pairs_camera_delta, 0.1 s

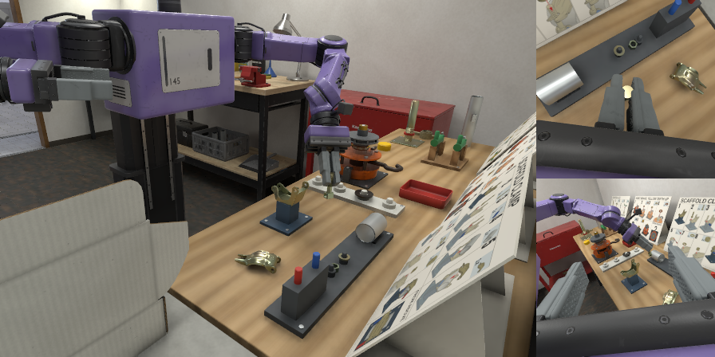R -273 -158 589, 91 -7 42, 41 42 -81, 94. L 139 2 788, 4 95 -32, -99 -1 -17, 10. Base. Camera 460, 4 -92 -39

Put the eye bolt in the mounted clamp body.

R: position x=+0 y=+0 z=+0 rotation rx=+0.0 ry=+0.0 rz=+0.1 | L: position x=-41 y=-38 z=+25 rotation rx=-0.5 ry=-6.5 rz=-1.5 grip=-10 | base forward=+0 left=+0 turn_left=+0.0
